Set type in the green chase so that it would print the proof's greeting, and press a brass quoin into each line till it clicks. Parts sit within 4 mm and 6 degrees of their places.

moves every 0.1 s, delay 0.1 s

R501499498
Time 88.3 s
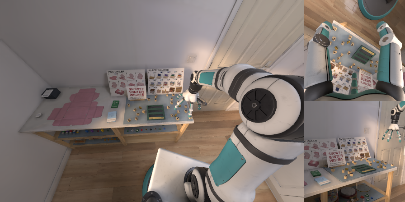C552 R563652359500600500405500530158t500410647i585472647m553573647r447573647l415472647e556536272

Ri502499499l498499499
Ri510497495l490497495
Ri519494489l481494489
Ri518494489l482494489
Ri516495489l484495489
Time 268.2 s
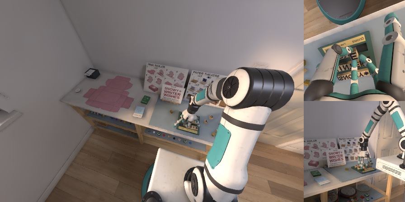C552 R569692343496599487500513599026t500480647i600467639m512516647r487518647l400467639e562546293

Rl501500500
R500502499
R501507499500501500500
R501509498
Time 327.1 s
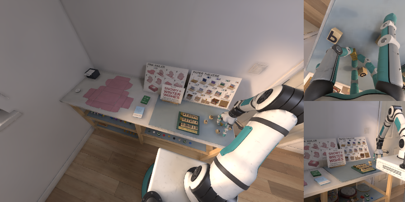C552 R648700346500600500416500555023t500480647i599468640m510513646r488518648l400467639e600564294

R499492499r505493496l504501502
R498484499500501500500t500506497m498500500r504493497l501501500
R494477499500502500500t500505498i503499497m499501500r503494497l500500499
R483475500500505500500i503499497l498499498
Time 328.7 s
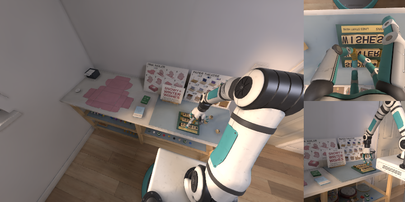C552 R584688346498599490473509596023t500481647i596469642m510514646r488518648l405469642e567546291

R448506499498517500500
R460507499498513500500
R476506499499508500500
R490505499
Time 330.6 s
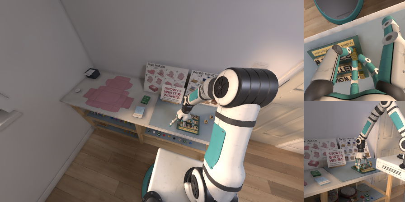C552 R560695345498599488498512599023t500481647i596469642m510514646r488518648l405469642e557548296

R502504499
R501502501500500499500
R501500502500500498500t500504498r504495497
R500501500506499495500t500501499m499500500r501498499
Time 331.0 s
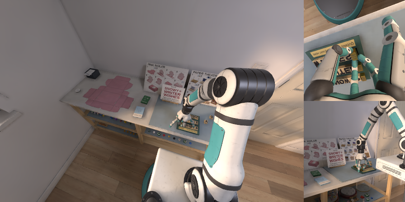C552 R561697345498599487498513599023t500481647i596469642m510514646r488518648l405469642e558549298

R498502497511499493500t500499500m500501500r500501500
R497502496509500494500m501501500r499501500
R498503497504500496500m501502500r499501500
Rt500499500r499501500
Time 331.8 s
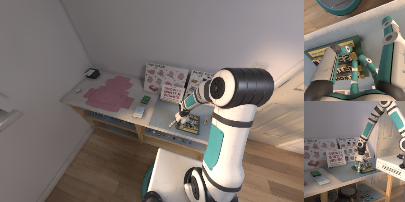C552 R560699345508600499498501600031t500476647i597469641m512517646r486521647l404469641e554547295

Ri510497492r500499500l489496492
Ri508497493l492497494
R500495499t500501500l495498496
R500491499i503499497m499499500r501498500
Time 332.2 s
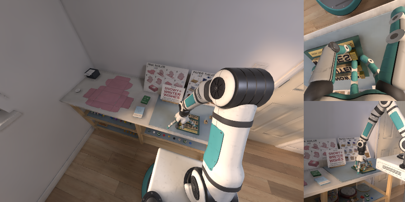C552 R560699345508600499498501600036t500473647i609465632m515521647r485521647l389464631e554547295

R500489499500502504500t500505500m497496500r503495500l499500499
R500490499501504508500t500508500r503495500
R500493500501503507500t500506500m497496500r504495500
Rt500505500m497495500r504495500
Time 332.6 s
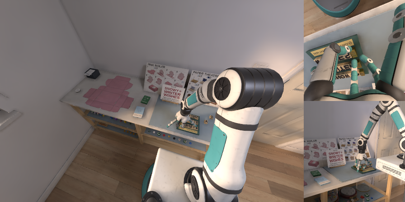C552 R560695345503600499501501600029t500478647i612464629m513518647r487518647l389464630e556545292

Rt500504500m497496500
R500499499t500504498i500500501m498497498r502497498
Rt500501500i501500500m499499500r501498499
Rt500503500m498497500r503496500
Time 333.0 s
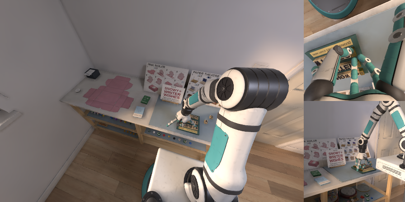C552 R559694345500600499501501600018t500484646i613463629m510514647r490513647l389464631e556545292

Rt500503501m498497501
Rt500504500m497496500
Rt500503498i499500501m498497498r502497498
Rt500501500m499499499r501499499
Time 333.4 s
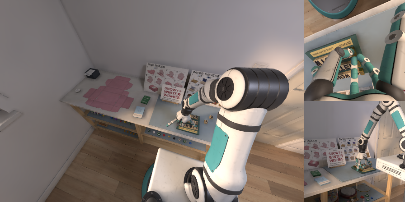C552 R559694345500600499501501600011t500487647i613464629m508511647r493510647l389464631e556545292

R501502499t500501500m498498499r502498499
R501505499t500505497i498500502m496495497r504495497l500500499
R501507499t500510494i495502504m493492495r507492495l503501503
R500507499t500511493i493502506m493491494r507491493l506502505
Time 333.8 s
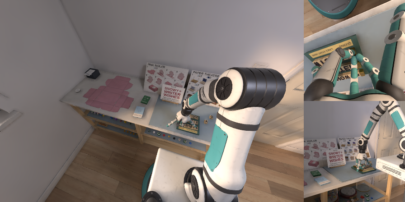C552 R559696345500600499501501600003t500491645i612463630m507508645r494507646l390464632e556546293

R500508498t500507496i494502505m493494495r506494495l506502505
R500511497t500502499i494502505m496499498r504498498l507502506
R500511496t500498502i494502505m498502501r502502502l506502505
R500511496t500501500i494502504m496500499r503499500l502501502
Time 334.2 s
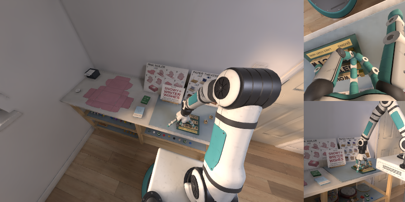C552 R559697347500600500502500600000t500494642i604466636m507505644r494504643l397467638e556547295

R500507496t500499501i498501501m497500499r502501501l498499498
R500501496t500495502i506498495m499503500r499505502l495498496
R500496496t500492503i510497492m502506501r497508503l489497491
R500491497500500500500t500492503i511496491r497508503
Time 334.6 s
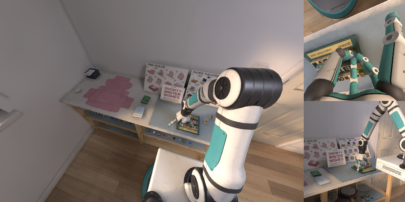C552 R559697346500600500502500600002t500491644i603466637m507508645r494505644l399467639e556546294

R501490499r497506502l491497492
Rm501502501l494498495
hold
Ri501500499
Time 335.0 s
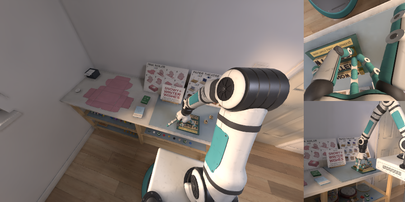C552 R559694345500600500502500600015t500485646i612463630m509512646r491512646l389464631e556545292

Rt500501500m499499500r501500500
R503498508t500504500m497497500r503497500
R507497520t500502499m498498499r501498499
R510498527t500500501m499499500r500499500
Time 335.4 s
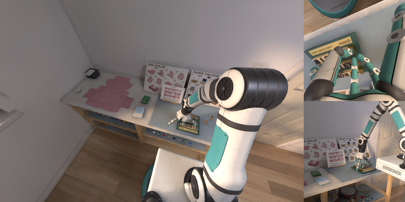C552 R560694348500600500501500600012t500487646i613463629m508511647r492512647l387463629e556545292

R510501528t500502500m499498500r501498500
R507504518t500503499i499500501m498497499r502497499l501500501
R503505506t500501500i501500500m500499500r501500500l500499500
R500506500t500501500m499499500r501500500l500499500
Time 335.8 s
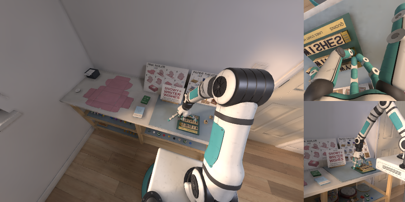C552 R563695357500600499502501600007t500489646i613463629m507509647r492509646l387463629e558549298

R500508499t500504498i498501502m497496498r503497498l501501501
R500509499t500500501i499500500m499500500r501499501l500501500
R500512499t500503498i499500500m497497497r502498498l501501501
R500512498t500505497i499500501m494495495r504496497l504501503
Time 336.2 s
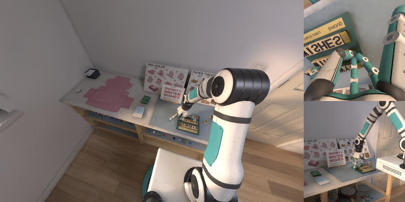C552 R563697359501600500502500600003t500492645i610464632m507507646r494507645l388464630e558551300

R500512498t500509495i499500501m492492494r505494496l506502505
R501508499t500506497i501500499m494495495r504496497l504501504
R500501497t500497501i502499498m498501499r500502501l499500499
R500496497t500491503i504499496m501506501r497506503l495498496
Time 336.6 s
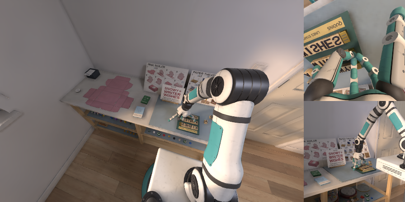C552 R563697359501600500502500600000t500495643i608465634m507505645r494506643l392465634e558551300

R500490497t500490504i506498494m502507502r497507504
R501490498t500493503
Ri502499498r499503501
Ri502499498
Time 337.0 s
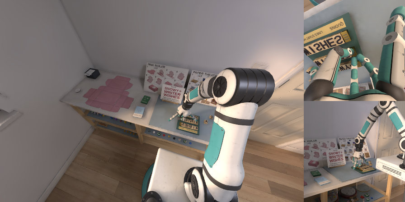C552 R563694358500600500502500600014t500485646i609464633m509512646r491512647l388463630e558549298

hold
R500499500t500501500i504499496m499499500r500499500
R503498509t500504500m497497500r502497500
R507496520t500503499m498497499r502498499
R510498527t500501500m499499500r501500500
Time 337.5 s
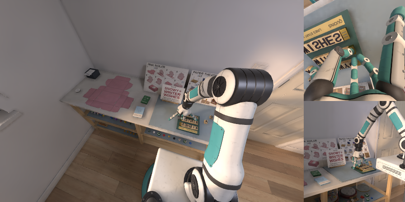C552 R564694361500600500501500600011t500487647i609465633m508511647r492511647l387463629e558550298

R509501527t500502500m499498500r501498500
R506504518t500504498i503499497m497497498r502497498
R503505507t500500501i504499496m499499500r500500501
R501506500t500501500m499499499r501500500
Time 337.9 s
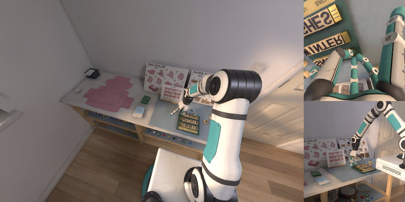C552 R567695370500600499502501600006t500490645i609465633m507509646r493509646l387463629e560555304

R501508498t500504498i503499498m497496498r503497498l501501501
R501510498t500500501i504499496m499500500r501499500l500500499
R500513498t500499501l500500499
R500513497t500499501i502499498m498500500r500501501l499500499
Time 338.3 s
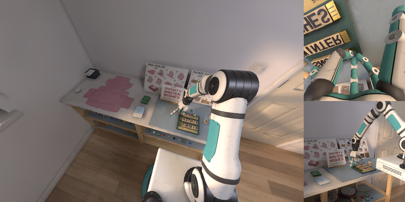C552 R567697371501600500502500600003t500492645i611464631m507507646r493508645l389464630e560556306

Rt500502499i499500501m496497498r502498499l501500502
R500509498t500500499i499500501m497498498r501499500
R500503498t500496501m500502499r500502501l501500501
R500497497t500493502i501500499m502505500r498504502l499500499
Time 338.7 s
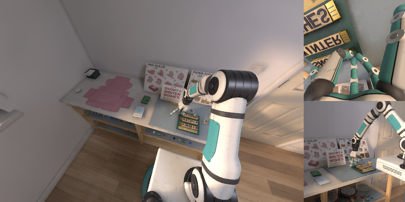C552 R567697371501600500502500600002t500492644i611464631m507507646r493507644l389464631e560556306

R500492496t500492503m502506501r498506502
R500491497r498505502
Rt500498501
Rr499501500
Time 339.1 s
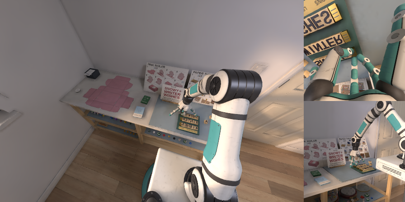C552 R567694370500600500502500600014t500485647i612464630m509512647r491512647l388464629e560554304

hold
hold
R500499499499500497500t500497500m502503500r498503500
R499500499498499492500t500499500m501501500r500501500
R499501499498499493500t500496500m502503500r498503500
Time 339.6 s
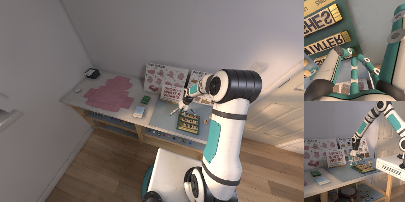C552 R567694370502600499502501600016t500484647i612464630m509513647r491513646l387464629e559555304

Rt500494500m504505500r496505500
Rt500492500m505506500r495506500
R501499499m504505500
hold
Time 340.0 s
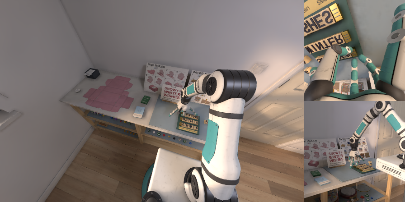C552 R567695370508600497501503600027t500478647i612464630m513517646r487517646l387463629e557555305

hold
R501505499
R501512499t500502500m499499500
R501512499t500505500m497496500r502497500
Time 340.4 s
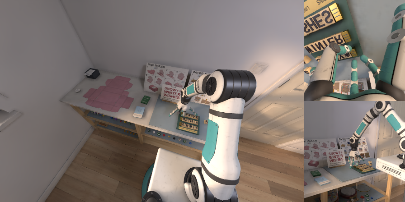C552 R567695370508600497501503600034t500475647i612464630m515520647r485520646l387464629e558556305

R500506499t500506500r503496500
Rt500506500m497496500
Rt500501499m497496500r503496500
R501499499t500503498i499500501m499499499r502498498l501500501
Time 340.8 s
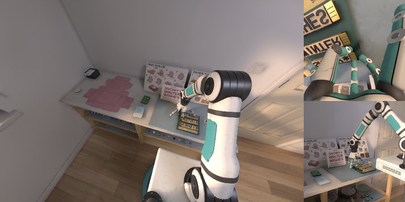C552 R567699370508600497501503600027t500479647i612464630m512516646r487518647l387464629e558557307

R501498499t500503498i496501503r502497498l504501504
R500497499i494502505r501498498l505502505
R500496499t500504499i494502505r501497499l505502505
R501496499l502501502
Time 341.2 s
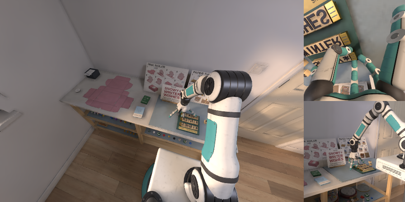C552 R567699370508600497501503600025t500479647i609465632m511515645r487519647l390464632e558557307

R501497499i497501503
hold
hold
R501493499t500502499r501498499
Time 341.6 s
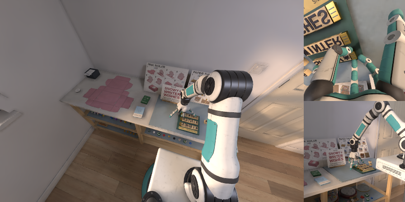C552 R567698370508600497501503600025t500480647i605466636m511515645r487519647l392465634e558557306

R500488497t500501500i501500499r500499500
R497488487t500499500r499501500
R493493476t500494500i504499496m503504500r497504500l498499498
R492498471t500494500i506498495m503505501l497499497
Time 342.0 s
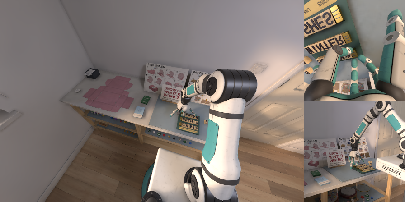C552 R566695368508600497501502600024t500481647i605466636m511515645r487518647l392465634e557554303

R492502472i506498495m503504501r499502500l496499496
R495505482i505498496
R499506493
R501508498l498499498
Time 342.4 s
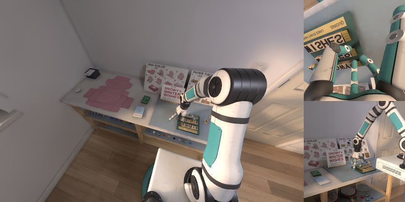C552 R563695358508600498501502600034t500475647i612464630m514519646r485521647l391465633e556550299

R501508499t500503500m500499500r501498500l496498496
R500506499t500506500m498496500r503496500
R500503499r503496500
R501501499t500506500m497497500r503496500
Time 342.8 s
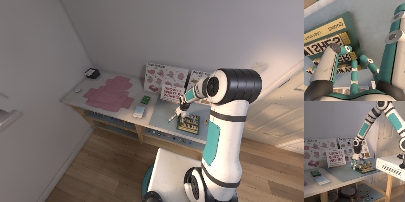C552 R563699358508600497501503600031t500477647i613463629m514519646r486519647l391464632e556552301

Rt500501499m497497500r500500499
R501499499t500504498m499499499r502497498l498500498
R500498499i498501502r501496498l500501500
R500496499t500505498i497501503m500500499l501501501
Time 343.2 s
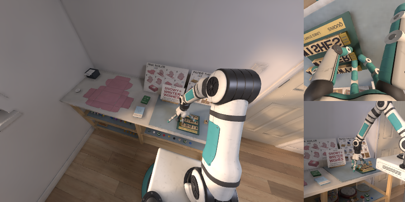C552 R563699358508600497501503600025t500479647i613463629m511515646r487519647l390464632e556552302

R501495499i496501503r502496499l501500501
Ri497501503
hold
Ri496501503r502495498
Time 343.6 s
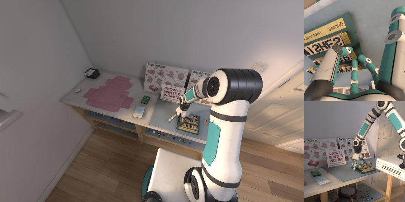C552 R563698358508600497501503600025t500480647i609465633m511515645r487519647l393465634e556552301

Ri498501501
R500498499t500503499i499500500r501496498
R500493499t500501500i503499498r500499500
R500488497t500499500i501500500r500501500
R497489487m501501500r499502500
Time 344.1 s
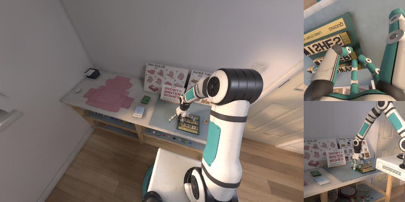C552 R563697358508600497501503600024t500480647i607465634m511515645r488518647l392465634e556551300

R493493476t500495500i502499498m503504501r498503500l498499498
R491498471t500495500i504499497m504505501l497499497
R492501472m503504501l496499496
R495504482i504499496
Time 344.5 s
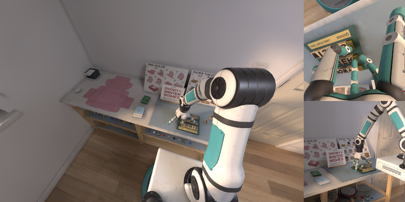C552 R561694350508600498501502600030t500477647i609465633m513518646r486520647l391465633e554547295

R499507493
R501509499
R501508499t500503499m499499500r501497499
R501506498t500506499m497496500r503495499
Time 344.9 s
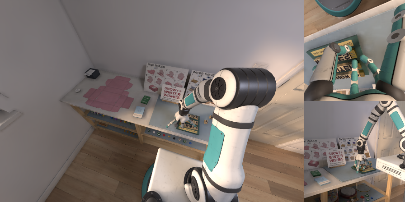C552 R559697345508600498501502600034t500475647i612464630m514520646r486521647l391465633e554547295

R500503499
Rt500505500m497496500r500499500
Rt500501500m499498500r500499500
R501499499t500503498i498500502m500500499r502497498l497499497
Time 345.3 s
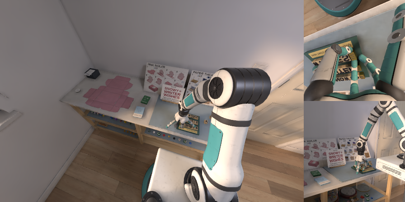C552 R559699345508600497501503600026t500479647i613464629m511516646r487518647l391465633e554548296

R501498499t500502498i496501504m500500499l499499499
R501496499t500504498i495502505m499499499r503496498
Rt500504499l501500500
R500497499
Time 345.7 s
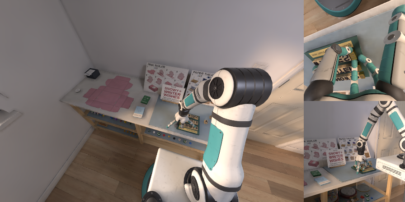C552 R559698345508600497501503600025t500479646i609465633m511515645r487518647l392464633e554548296

hold
hold
R501493499t500502499r502496499l497499498
R501487500t500501500r501499500l498499498
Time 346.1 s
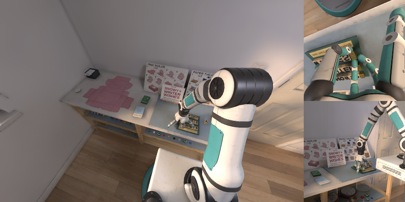C552 R559698345508600497501503600024t500480647i608466634m510514645r488518647l396466637e554548296

R503478503t500499500r499501500l499500499
R506472506t500495501i502499498m502503501r497504501l497499497
R511468509500500501500t500493500i504498497m504506501r496505500l494499496
R514467511500500502500i504498496m504506501r497503500l494498495
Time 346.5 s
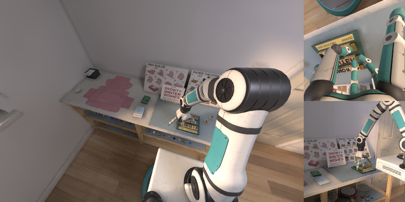C552 R561688347508600498501502600027t500478647i608465634m511515646r487519647l394465635e554544290

R516466513501500502500m503505501l495499496
R516466513501500502500t500499500i503499497l498499498
R516466513501500502500l498499498
R517466514
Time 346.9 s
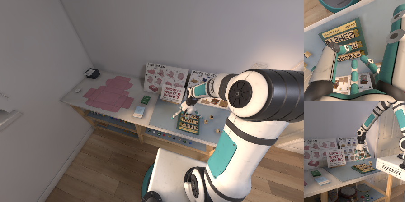C552 R567674353505600499501501600036t500474647i612464630m515521647r485521647l389464631e557540283

R518467514500500502500m501500500l499500499
R517467514l499500499
R517468513501500502500
R516471512501500502500l498499498
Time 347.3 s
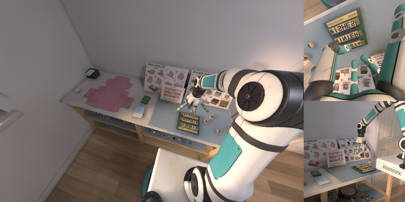C552 R574660360502600499500501600036t500474647i612463629m515521647r485521647l389464631e559538279

R512478509
R507486506
R504493502l499500499
hold
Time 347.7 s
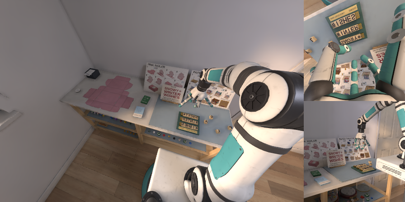C552 R578652364501600500500500600036t500474647i612463629m515521647r485521647l387463629e560538278

hold
hold
hold
hold
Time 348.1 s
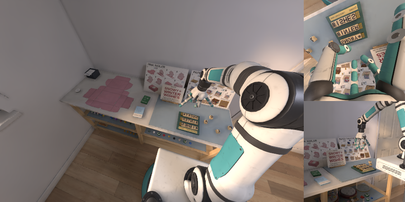C552 R579652364501600500500500600036t500474647i612463629m515521647r485521647l387463629e560538278

hold
hold
hold
hold
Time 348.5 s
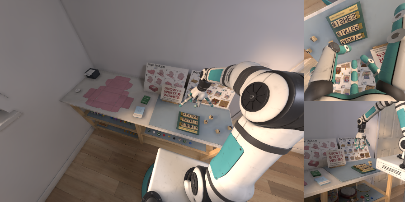C552 R579652364501600500500500600036t500474647i612463629m515521647r485521647l387463629e560538278

done
